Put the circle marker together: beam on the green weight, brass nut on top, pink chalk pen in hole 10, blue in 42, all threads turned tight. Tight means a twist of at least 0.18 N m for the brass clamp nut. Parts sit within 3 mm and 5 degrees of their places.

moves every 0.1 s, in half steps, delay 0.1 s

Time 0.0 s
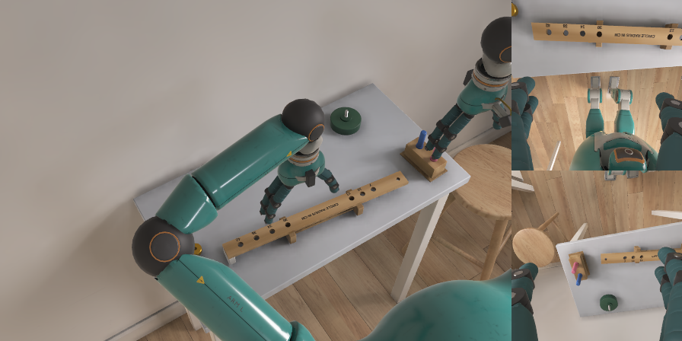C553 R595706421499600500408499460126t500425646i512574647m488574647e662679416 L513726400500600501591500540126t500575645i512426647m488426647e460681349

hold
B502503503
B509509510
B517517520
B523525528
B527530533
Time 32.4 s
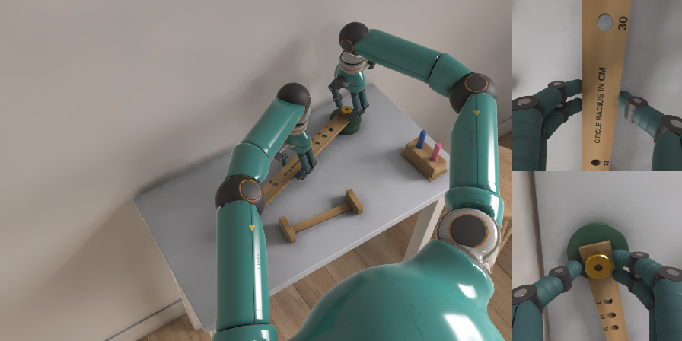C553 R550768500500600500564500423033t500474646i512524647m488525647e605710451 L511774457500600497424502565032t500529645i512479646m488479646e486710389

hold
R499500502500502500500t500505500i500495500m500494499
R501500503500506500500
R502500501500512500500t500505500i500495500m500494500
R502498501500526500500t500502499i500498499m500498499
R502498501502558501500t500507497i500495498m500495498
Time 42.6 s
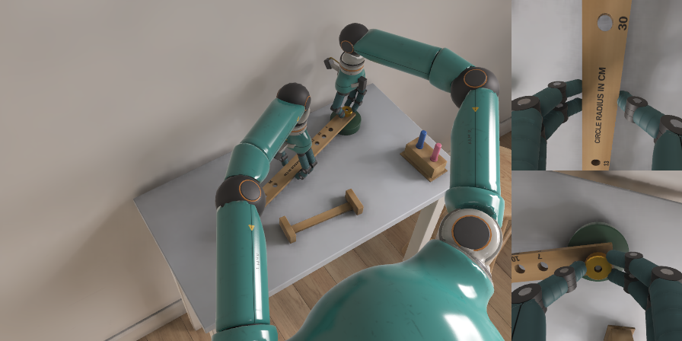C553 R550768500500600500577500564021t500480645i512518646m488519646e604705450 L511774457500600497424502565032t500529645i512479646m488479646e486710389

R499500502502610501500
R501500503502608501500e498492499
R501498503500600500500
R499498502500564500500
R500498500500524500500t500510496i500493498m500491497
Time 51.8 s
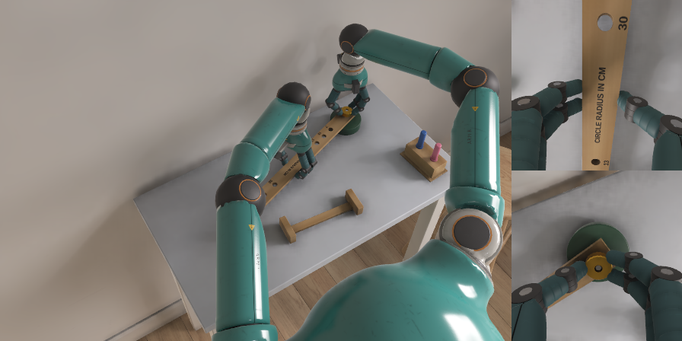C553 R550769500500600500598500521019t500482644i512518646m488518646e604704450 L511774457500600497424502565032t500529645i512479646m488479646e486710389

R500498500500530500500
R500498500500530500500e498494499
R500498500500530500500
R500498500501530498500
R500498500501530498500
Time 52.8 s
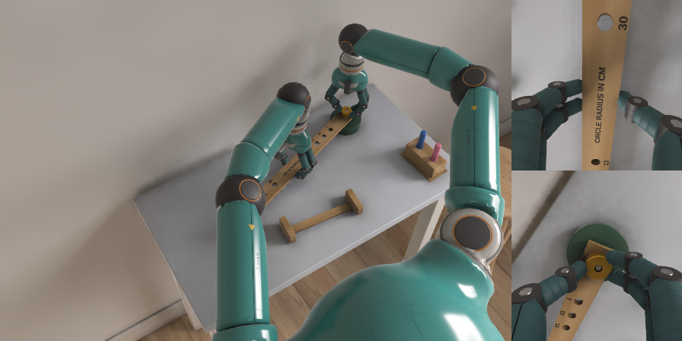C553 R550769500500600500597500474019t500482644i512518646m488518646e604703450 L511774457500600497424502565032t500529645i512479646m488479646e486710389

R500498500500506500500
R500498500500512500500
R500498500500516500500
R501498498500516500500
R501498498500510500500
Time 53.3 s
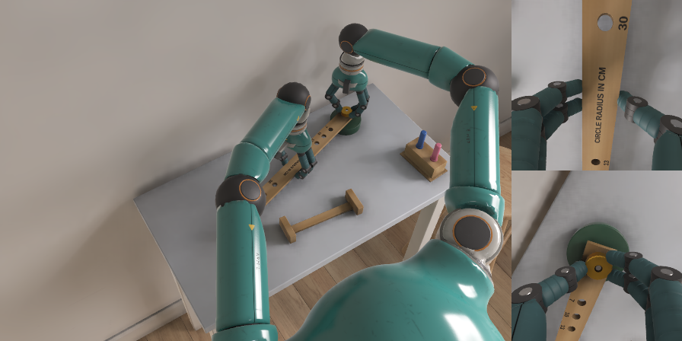C553 R550769500500600500594500466019t500481644i512518646m488518646e604704450 L511774457500600497424502565032t500529645i512479646m488479646e486710389

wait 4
R498496499
hold
hold
R498486499t500513495i500490497m500489496e497488498 L500490500t500491498i500507498m500507498
R500474500t500499500i500499500m500499500 L501478498t500499500i500501500m500501500
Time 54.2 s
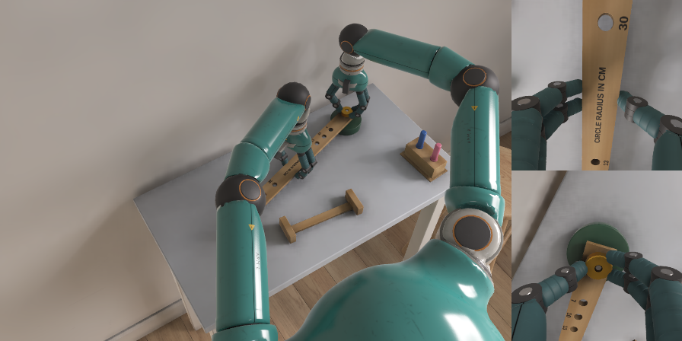C553 R550769500500600500594500465019t500482644i512518646m488518646e604703450 L511774457500600497424502565032t500529645i512479646m488479646e486710389

R503456495t500499500i500501500m500501500 L502464494t500501500i500498500m500499500
R513446487502498501500t500497500i500502499m500502499 L500454488t500502500i500497500m500497500
R533454474500492500500t500492501i500508500m500508500 L501450472502500501500t500504500i500493500m500493500
R553460462498490499500t500492501 L504452450t500508500i500487500m500487500
R568462449498488499500i500506501 L503452428t500505500
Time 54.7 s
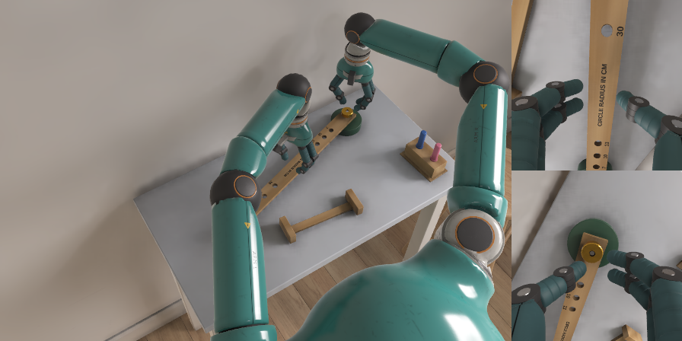C553 R555758496499600500595500468028t500477645i512522646m488522646e612698446 L512763452499600498424501565040t500532645i512475647m488475647e479699385

R576466442500488500500 L504456417500500500500
R578470441500488500500 L505460411
R579476439498486499500t500499500 L506464409500500500500
R579476439498486499500m500501500 L505468408m500499500
R578478441498488499500 L505468408500500500500
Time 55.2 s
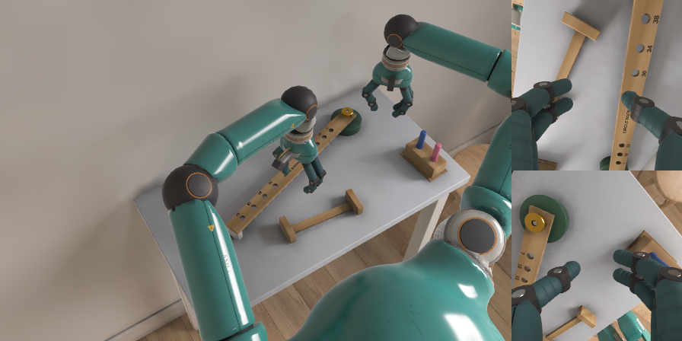C553 R575750480500600500598500480036t500473645i512526647m488526646e636699434 L513752430500600499424500565054t500536645i512465647m488466647e463683374

R574482443498488499500 L506470413
R570486447498488499500 L505472418500500500500
R561492453498490499500 L503474426e468484468
R552496460500492500500e541526458 L502476435500500500500e471492474
R542506468498494499500 L502482444e476498482
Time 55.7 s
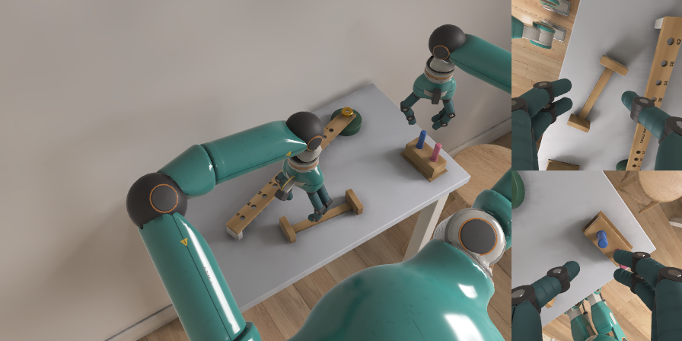C553 R594746465500600500599500490037t500473645i512526647m488526646e652705420 L515745407500600501424500565054t500536645i512465646m488465647e454676364

R532514476498494499500 L503484452e480506490
R521520485498496499500 L502488463e487504491
R510518492 L501490472e492496490
R504512498500498500500 L501494484
R500504500
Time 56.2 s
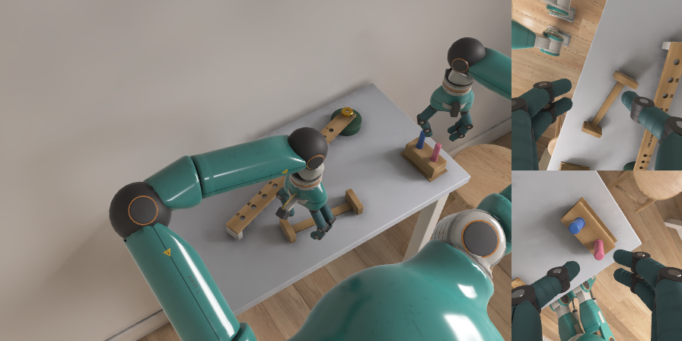C553 R600750460500600500600500494037t500473645i512526647m488526646e656708415 L515741397500600501424500565054t500536645i512465646m488465647e450675361

hold
hold
hold
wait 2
R502502501
hold
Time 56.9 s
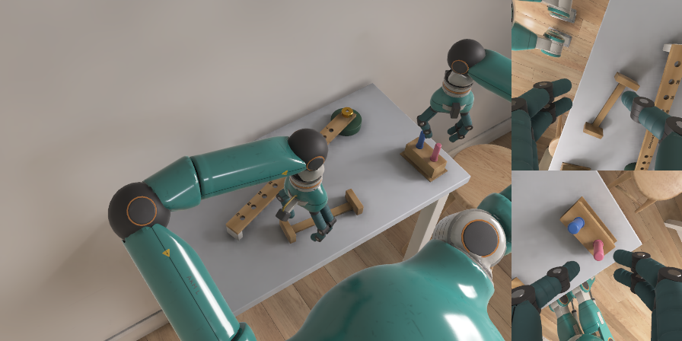C553 R600750460500600500600500495037t500473645i512526647m488526646e656708415 L515741396500600500424500565054t500536645i512465646m488465647e450675361

hold
hold
R498514499t500505500i500495500m500496500
R498530496
R500540496i500495500
R500542496t500505500i500495500m500496500
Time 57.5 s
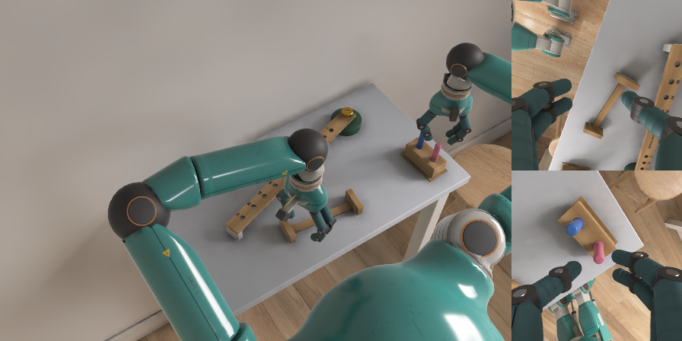C553 R600755460500600500600500494029t500477645i512522647m488523646e657708414 L515741396500600500424500565054t500536645i512465646m488465647e450675361

R499540497t500504500i500495500m500496500
R500534500t500504500i500495500
R500524500t500504500i500495500m500496500
R501516498t500504500i500495500m500496500
Rt500504501i500495500
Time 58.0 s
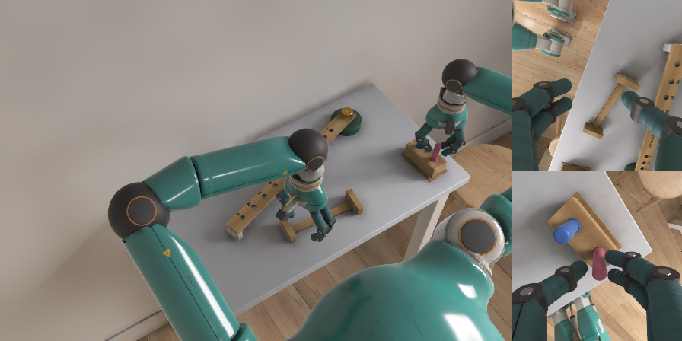C553 R600763459500600500600500494018t500482645i512516647m488519646e657708413 L515741396500600500424500565054t500536645i512465646m488465647e450675361

R500502500t500504501i500495500m500496501
Rt500505500i500495500m500496501
Rt500506500i500494500m500496501
R500498500t500501500i500499500m500494500
R500488500t500500499m500494499
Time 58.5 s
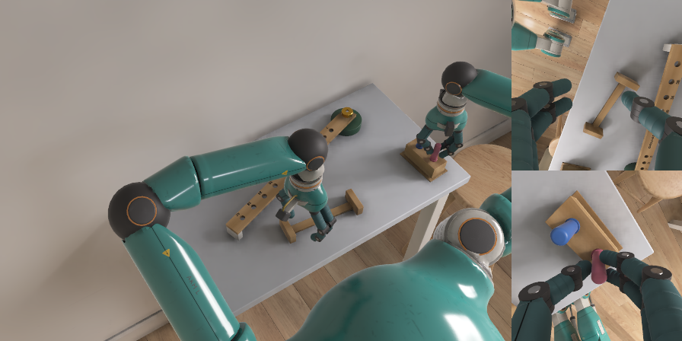C553 R600764459500600500600500494008t500487646i512511648m488513647e657708413 L515741396500600500424500565054t500536645i512465646m488465647e450675361

R500476500m500493499
R500460500m500497500e497504505
R497448501t500506498i500495498m500499499e494502510
R482440505t500507498e483490522
R465438511m500499499e473480535
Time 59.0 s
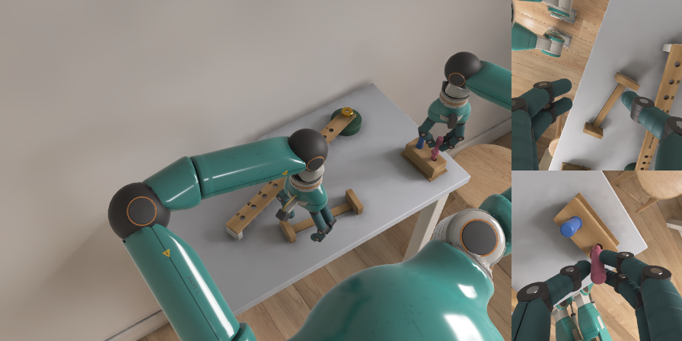C553 R600754460500600500600500494006t500487646i512510647m488509647e656708415 L515741396500600500424500565054t500536645i512465646m488465647e450675361

R438454519m500497499
R413474528500498500500t500504499
R402488530
R401496529500498500500
R402500530
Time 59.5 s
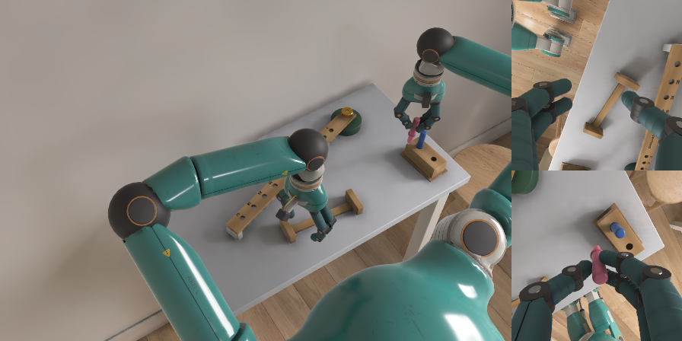C553 R579745466500600500600500495005t500488646i512510647m488510647e640699431 L515741396500600500424500565054t500536645i512465646m488465647e450675361

R402502530500498500500
R402502530e415474543
R403502528501498503500
R409502527501498503500
R416508527502498501500t500505498
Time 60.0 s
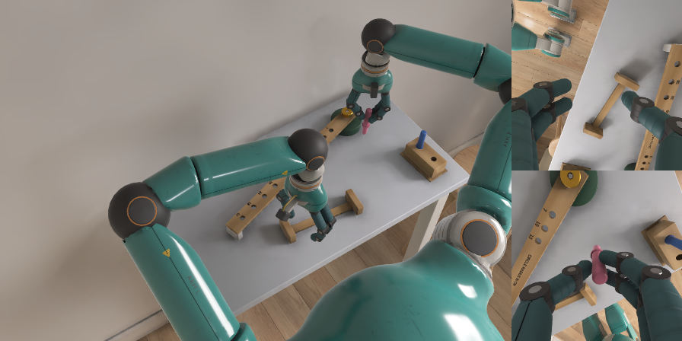C553 R553745474500600499600500497005t500488646i512510647m488510647e616693443 L515741396500600500424500565054t500536645i512465646m488465647e450676361

R426512523
R438514519500498500500
R453518515
R462522511
R477524506
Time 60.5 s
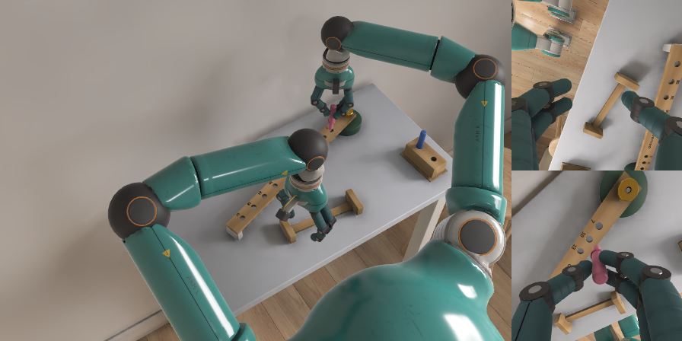C553 R536749480500600499600500499005t500488646i512511647m488510647e600695448 L515741396500600500424500565054t500536645i512465646m488465647e450675361

R489520502
R499512502502500501500
hold
hold
hold
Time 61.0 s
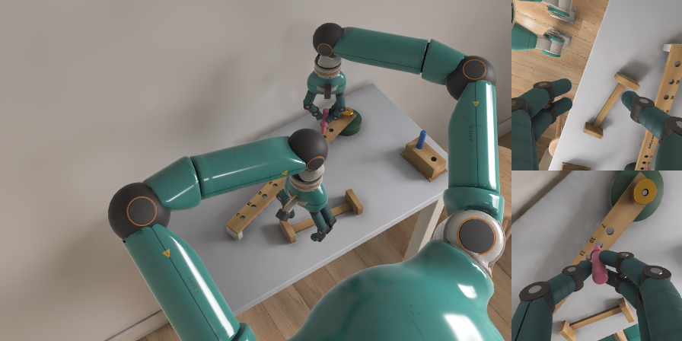C553 R533752481500600500600500499005t500488646i512511647m488510647e600696448 L515741396500600500424500565054t500536645i512465646m488465647e450676361

R500504500499500494500
R501510498499500490500
R501518498e484496502
R500524500499500497500
R500528500
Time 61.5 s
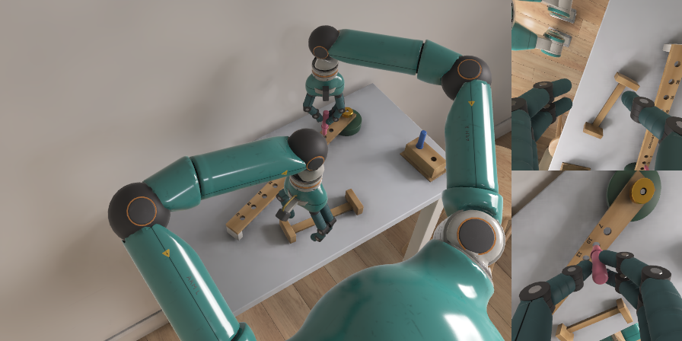C553 R534755481505600499600495499005t500488646i512511647m488510647e597695449 L515741396500600500424500565054t500536645i512465646m488465647e450675361

R500532500 L500500500
R500530500
R501528498
R500520500
R500512500
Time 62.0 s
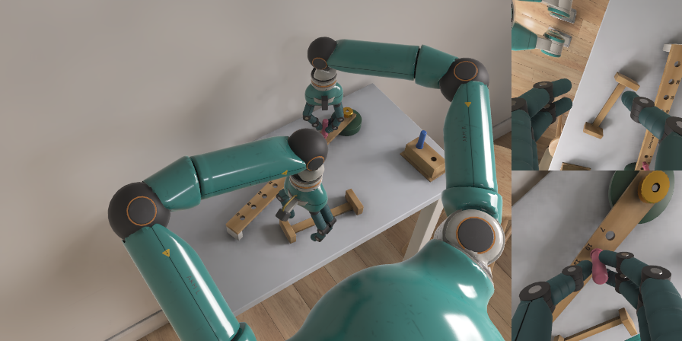C553 R534763481505600499600495499005t500488646i512511647m488510647e597698450 L515741396500600500424500565054t500536645i512465646m488465647e450675361

R500506500
hold
hold
R500490500t500502499i500498499m500498499
R500478500t500501500i500499500m500499500
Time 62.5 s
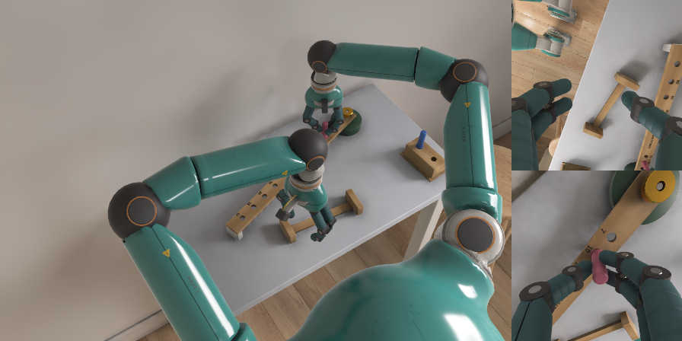C553 R534763481505600499600495499005t500488646i512511647m488510647e597698450 L515741396500600500424500565054t500536645i512465646m488465647e450675361

R500462500t500498500i500502500m500502500
R504450500t500497500i500503500m500503500
R524444496t500496500i500504500m500505500
R548446493499500502500t500493500i500509500m500509500
R573458490501498503500t500491500i500510500m500511500
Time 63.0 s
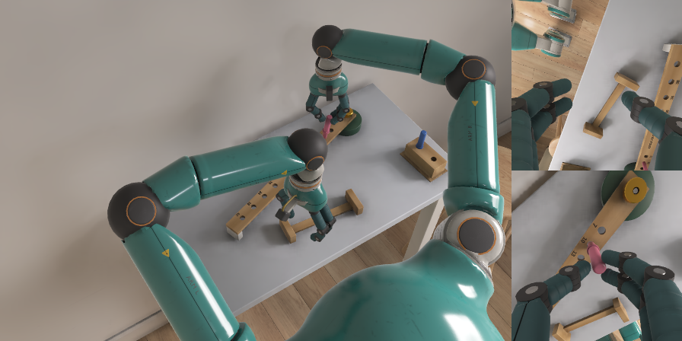C553 R537752480505600499600495498012t500484646i512514647m488513647e599695448 L515741396500600500424500565054t500536645i512465646m488465647e450675361

R591472487e588492474
R600480486499500502500e592498468
R601486484
R601490484499500502500
R598492484
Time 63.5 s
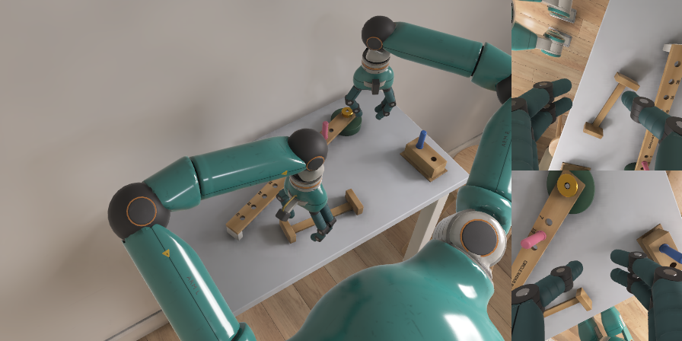C553 R565746475502600499600498499030t500476646i512523647m488523647e627696439 L515741396500600500424500565054t500536645i512465646m488465647e450675361

R594494487
R587498487500500500500
R576504489501500503500
R566508490
R552514493
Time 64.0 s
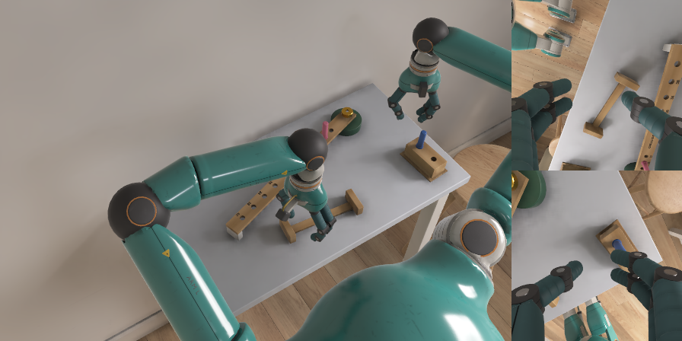C553 R587746472500600500600500499030t500476646i512523647m488523647e645701427 L515741396500600500424500565054t500536645i512465646m488465647e450675361

R539518494
R524522496
R510520499
R503512499
R500504500
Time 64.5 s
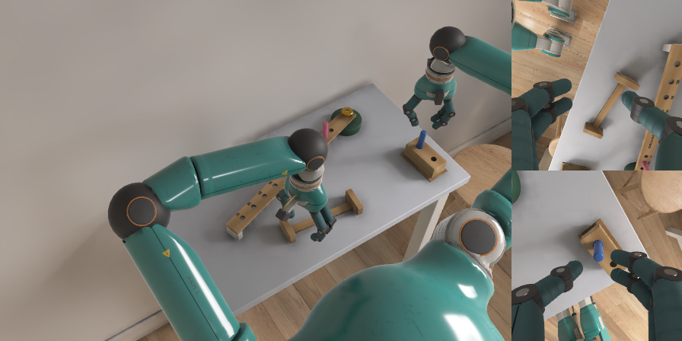C553 R593751471500600500600500499030t500476646i512523647m488523647e649703424 L515741396500600500424500565054t500536645i512465646m488465647e450675361

hold
hold
R498514499t500506500i500493500m500495500
R499528497
R500538496t500506500m500494500
R500542496t500506499i500493499m500494499
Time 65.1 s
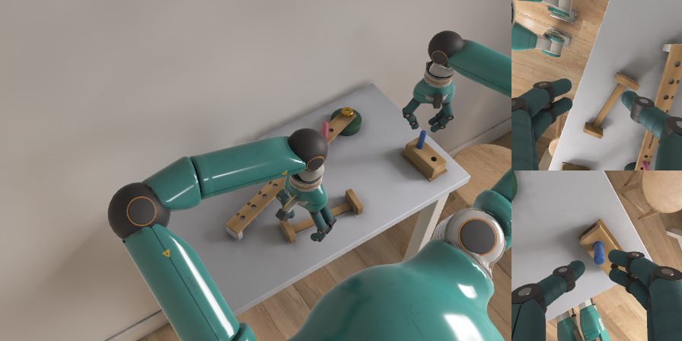C553 R593755470500600500600500499021t500481646i512518647m488519647e649704423 L515741396500600500424500565054t500536645i512465646m488465647e450675361

R499538497t500506500i500493500m500494500
R500532500t500506500i500494500m500495500
R500522500t500505500i500494500m500495500
R501514498t500506500i500493499m500495500
Rt500501500m500499500
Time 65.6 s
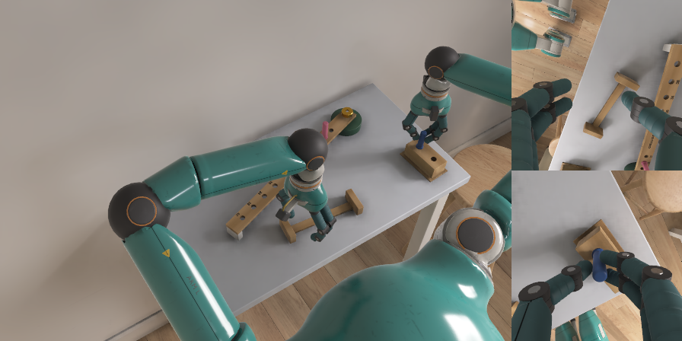C553 R593763470500600500600500499007t500488646i512510647m488513647e650704423 L515741396500600500424500565054t500536645i512465646m488465647e450675361

R500504500t500504498i500498499m500498499
Rt500506497i500497498m500496498
Ri500498498
R500500500t500507498i500496499m500495499
R500490500t500506498
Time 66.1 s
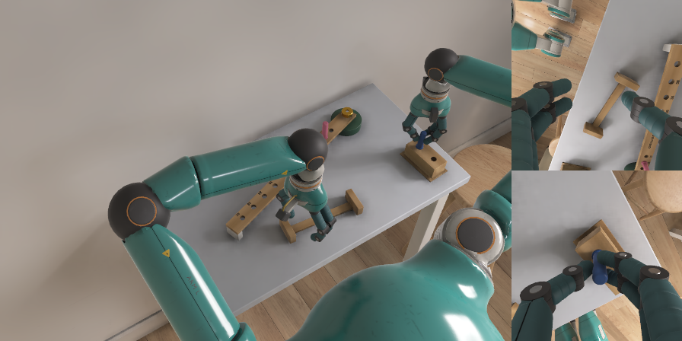C553 R593764470500600500600500499005t500489646i512509646m488512647e650704423 L515741396500600500424500565054t500536645i512465646m488465647e450675361

R500478500
R500462500
R498448499
R487438494500498500500
R470438488500494500500
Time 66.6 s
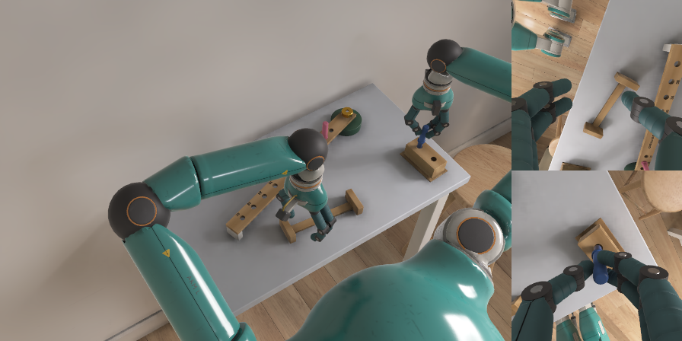C553 R593754469500600500600500499004t500489646i512509647m488512647e649703423 L515741396500600500424500565054t500536645i512465646m488465647e450675361

R444454476500488500500
R421472464500486500500
R410486459498484499500
R408494458497484501500e448474536
R408500458499484502500
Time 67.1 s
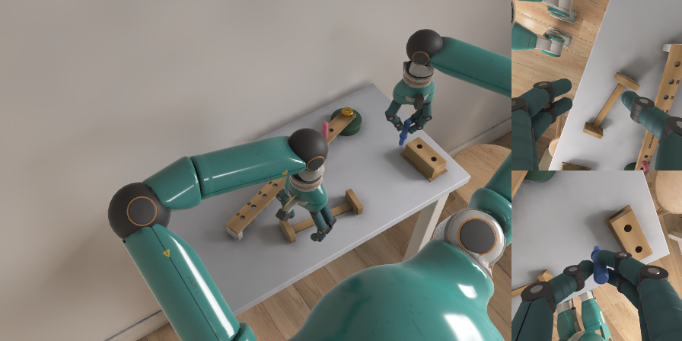C553 R574745461501600500599500511004t500489646i512509647m488512647e638699432 L515741396500600500424500565054t500536645i512465646m488465647e450675361

R408500458502484501500
R408502458500486500500
R407500459499486502500
R408502458499484502500e421472527
R408502458499484502500
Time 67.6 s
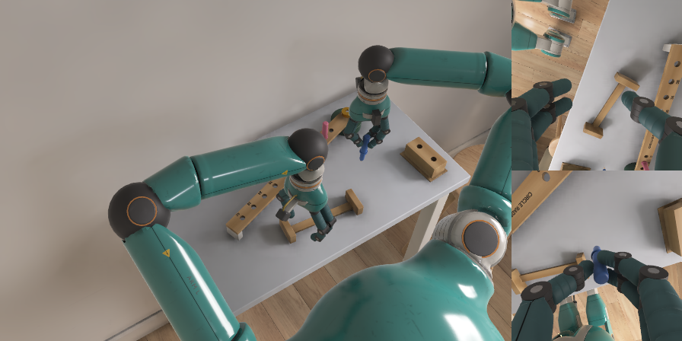C553 R549745450500600500597500526004t500489646i512509647m488512647e619691441 L515741396500600500424500565054t500536645i512465646m488465647e450675361

R408500458499484502500
R408502458500484500500
R408502458500484500500m500494497
R407502457499484502500e407482504
R408500458499486502500
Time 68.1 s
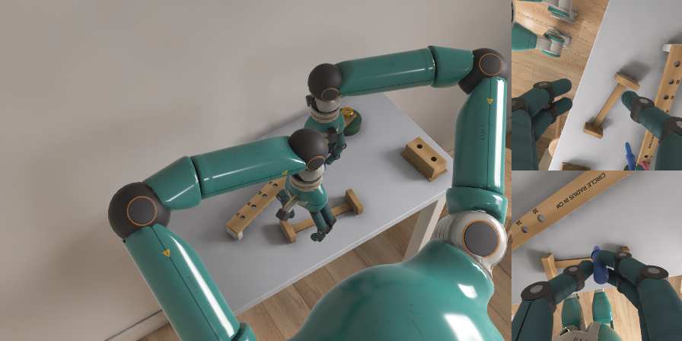C553 R524745439501600500592500540004t500489646i512509647m488512647e594686445 L515741396500600500424500565054t500536645i512465646m488465647e450675361

R408500458500486500500
R410502459499484502500
R410504459499484502500
R416504460502486501500e413498480
R423508465502486501500e422500476
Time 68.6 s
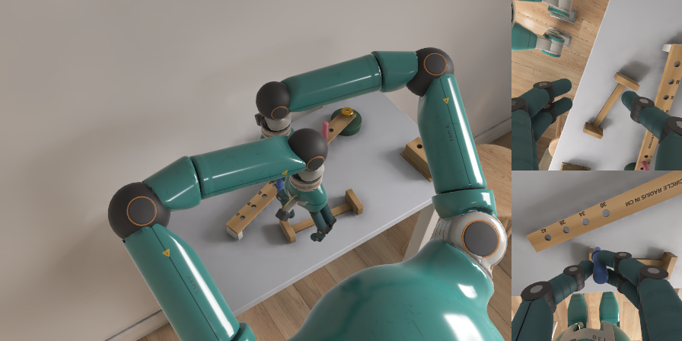C553 R499746428501600499585500553004t500489646i512509647m488512647e568685442 L515741396500600500424500565054t500536645i512465646m488465647e450675361

R432510468499488502500e433506478
R444514473499490502500
R454518480501492503500
R465522485500494500500
R480522490500494500500
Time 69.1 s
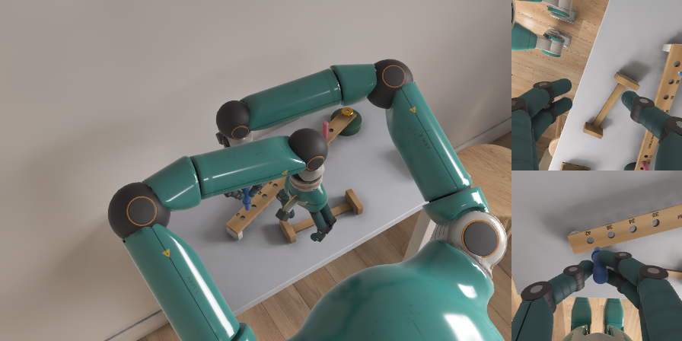C553 R484749421500600500580500560004t500489646i512509647m488512647e555687438 L515741396500600500424500565054t500536645i512465646m488465647e450675361

R492520495
R498512499
R500504500
hold
hold
R502504501504500500500
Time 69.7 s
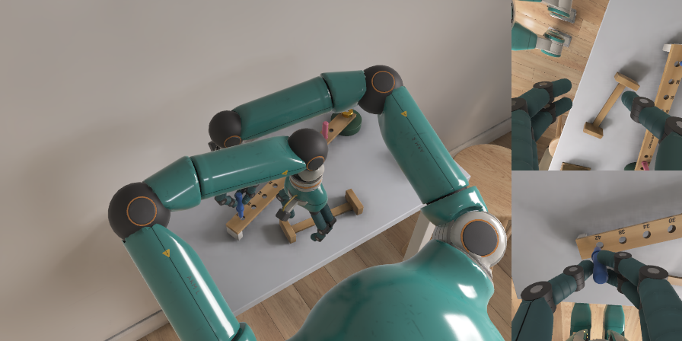C553 R481753420500600500578500562004t500489646i512509647m488512647e552690437 L515741396500600500424500565054t500536645i512465646m488465647e450675361

R502508501510500499500
R502516501
R501522498
R500528500
R500530500
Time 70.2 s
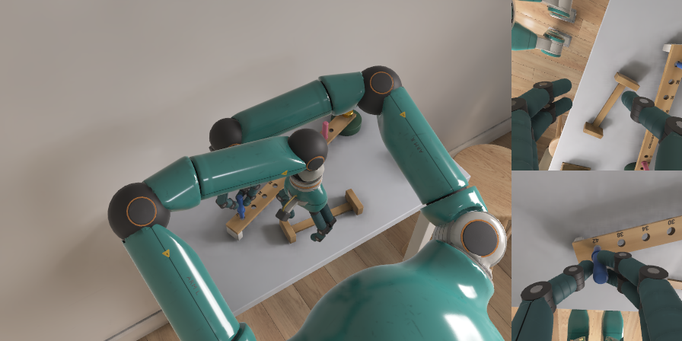C553 R481757420500600504578497562004t500489646i512509647m488512647e551691437 L515741396500600500424500565054t500536645i512465646m488465647e450675361

R501528498
R500524500
R500518500e497504501
R500514500e498500499
hold
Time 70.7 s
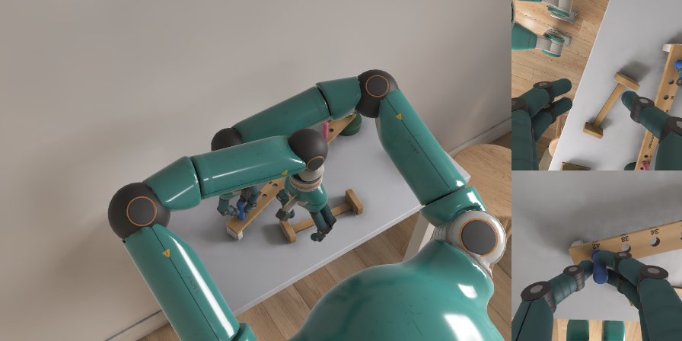C553 R481763420501600504578497562004t500489646i512509647m488512647e550693438 L515741396500600500424500565054t500536645i512465646m488465647e450675361

hold
hold
R502490501t500504498i500497499m500496499
R502478501t500501500i500499500m500499500
R500462500t500499500i500501500m500501500
R499448502497500501500t500498500i500502500m500502500
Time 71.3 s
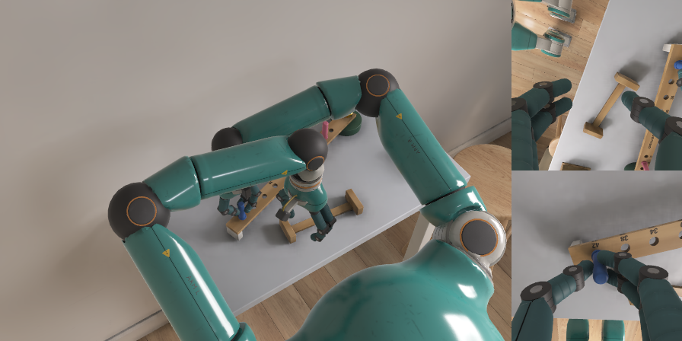C553 R481760420501600504578497562005t500488646i512509647m488512647e551691438 L515741396500600500424500565054t500536645i512465646m488465647e450675361

R505438510496500500500t500497500i500504500m500503500
R514436519496500500500t500496500i500505500m500504500
R518442524496500500500t500489499i500515499m500513499
R518452524i500512499m500509499e527480503
R516464520497500501500m500506500e521482501
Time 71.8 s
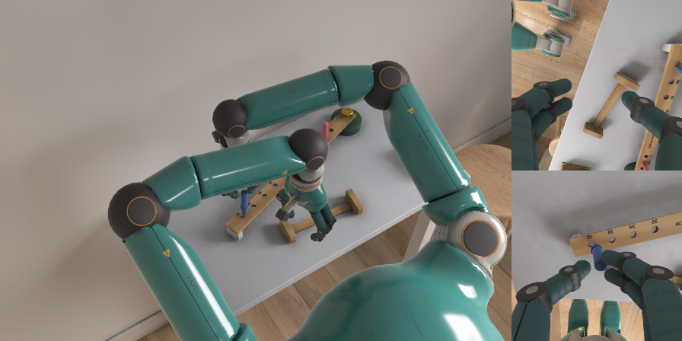C553 R484745424500600500578500562021t500481646i512518647m488520647e557686438 L515741396500600500424500565054t500536645i512465646m488465647e450675361

R512472515t500497500i500503500m500501500
R506486509
R502496504
hold
hold
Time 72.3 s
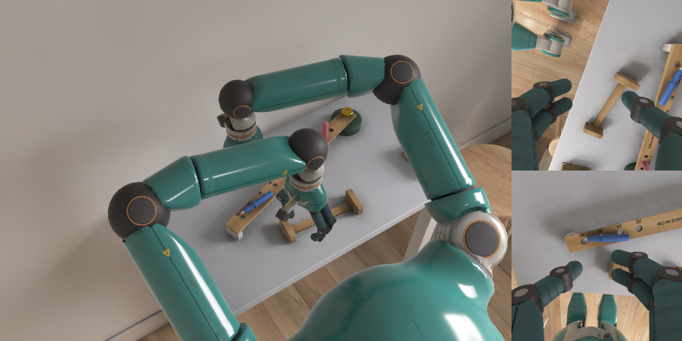C553 R487740427500600500578500562031t500476645i512523647m488523646e559684438 L515741396500600500424500565054t500536645i512465646m488465647e450675361

R514500504500502500500 Lt500496500i500504500m500504500
R530500509500506500500 L500500500502502501500t500489500i500511500m500511500
R544500516500508500500 L500500504502510501500t500493499i500505499m500505499
R555500521500510500500 L497502508500518500500t500498500i500502500m500502500
R568500527500514500500 L492504512498530499500t500498500i500501500m500502500
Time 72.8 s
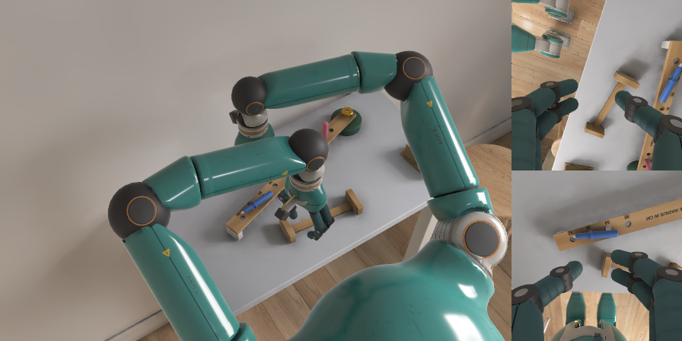C553 R496740430500600500582500558031t500476645i512523647m488523646e568684441 L515741397500600501429499570040t500529645i512471646m488472646e450676361

R579500529500516500500 L489504517500542500500t500488497i500509498m500510498
R585498531501518498500e586496510 L488506523500552500500t500497500i500503500m500503500
R589498531501518498500e589496505 L488506526500558500500t500496500i500503500m500503500
R589498531498518499500e590504503 L485508526500562500500t500490497i500509498m500509498
R588498533498518499500 L484506528501564498500t500499500i500501500m500501500
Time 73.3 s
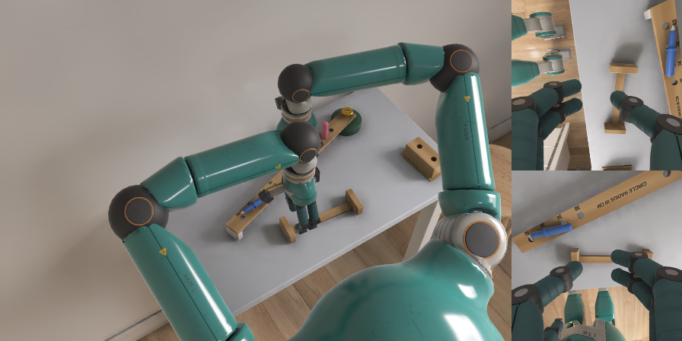C553 R519740438499600500590501544031t500476645i512523647m488523646e592684444 L512742403500600500470500595027t500521644i512477646m488478646e448683365

R587500532501518498500 L484508528501566498500t500504501i500499501m500498501
R581500529501516498500 L484506528503566499500
R572500525500514500500 L485506526502566501500m500497501
R563498524500512500500 L485508526500564500500e499518509
R555498521499512497500 L484508528500564500500
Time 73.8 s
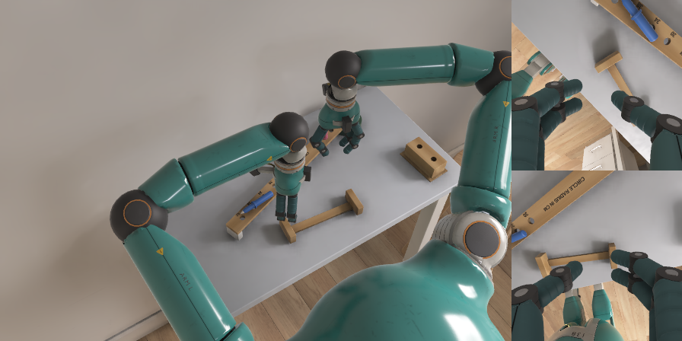C553 R538740444499600500595501531031t500476645i512523647m488523646e610688443 L508744410500600500525500597031t500525645i512476647m488476647e446690367

R546500518499510497500 L485508526501564498500
R536500514500508500500 L485506526501566498500
R528500511500506500500 L484506528502566501500
R516500505 L484508528502566501500
R504500500 L485510526501564498500
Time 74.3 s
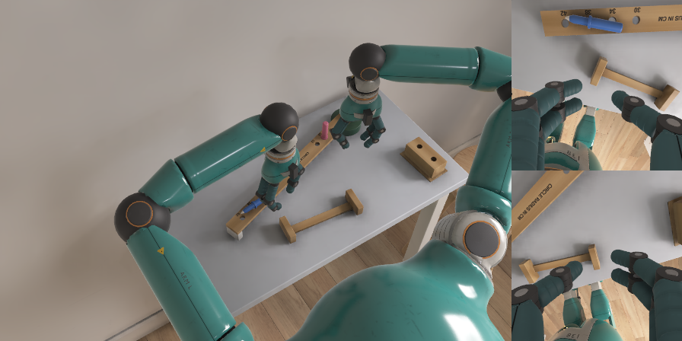C553 R549740448500600500597500524031t500476645i512523647m488523646e621691440 L503746418500600500580500560031t500525645i512476647m488476647e446697371

L485508526501564498500
L485508526500566500500e505512508
L485510526502566501500
L485512526503564499500
L485512526501564498500
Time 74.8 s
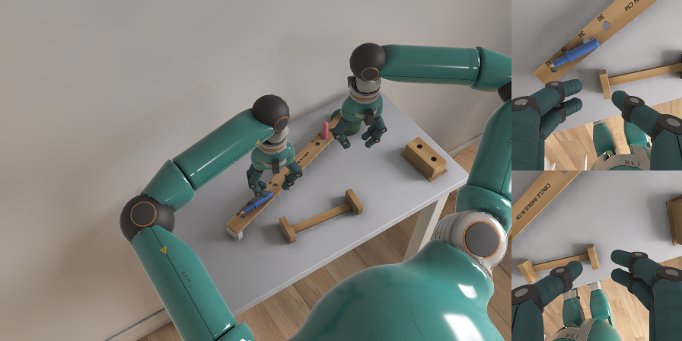C553 R549740448500600500597500524031t500476645i512523647m488523646e621691440 L499749425500600500600500510031t500525645i512476647m488476647e447700373

L485514526500566500500
L487514525500566500500
L488516523503564499500
L489518521503562499500
L491520518500560500500
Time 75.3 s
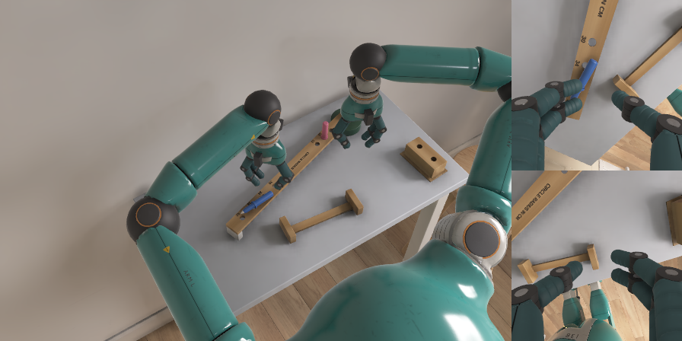C553 R549740448500600500597500524031t500476645i512523647m488523646e621691440 L495753432500600500585500447031t500525645i512476647m488476647e448707375

L494520513500550500500
L495518508501540498500
L498514503501528498500
L500512500500516500500
L500506500502508501500
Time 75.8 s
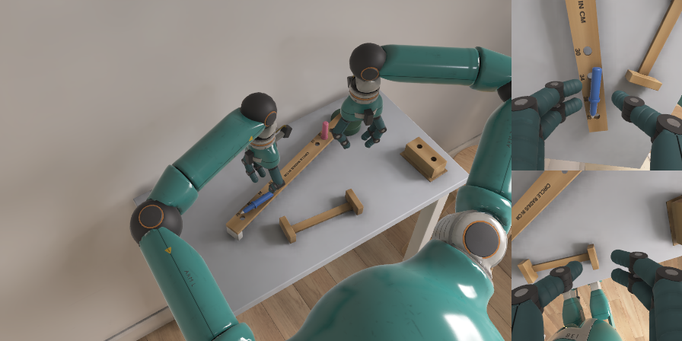C553 R549740448500600500597500524031t500476645i512523647m488523646e621691440 L494758434501600499562499422031t500525645i512476647m488476647e448710376

L500502500
L500500500500500500500
hold
L500502500t500497500i500504500m500504500
L499516497498500503500t500496500i500505500m500505500
L498534496496500507500t500496500i500505500m500505500
